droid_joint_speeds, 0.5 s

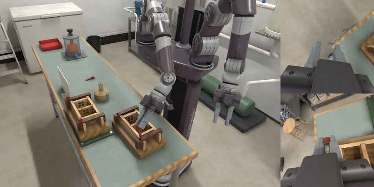R joints -53 37 56 43 102 -37 -45, 505 192 170, 75 3 -66, -19 -95 -25, 17. L joints 55 17 15 137 -46 -19 17, 295 438 217, 42 20 -89, 43 -91 0, 34. Torso joints 832. Base. Camera 982 615 782, -60 -55 -58, -69 72 3

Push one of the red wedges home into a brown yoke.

[-0.01, 0.05, 0.02, -0.04, -0.05, -0.01, 0.08, 1.00, 0.00, 0.00, 0.00, 0.00, 0.00, 0.00, 0.00, 0.64, 0.000, 0.000, 0.000, 0.000]
